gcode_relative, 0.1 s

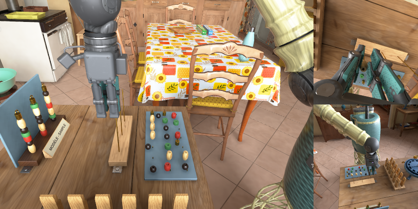R 682 -137 161, 0 0 -100, -6 -100 0, 16. Camera 613 266 427, -10 -84 -54, -100 9 4

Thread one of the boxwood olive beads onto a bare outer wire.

G91 G1 X-0.3 Y0.1 Z-9.7 A0.0 B0.0 C0.0 S10.2
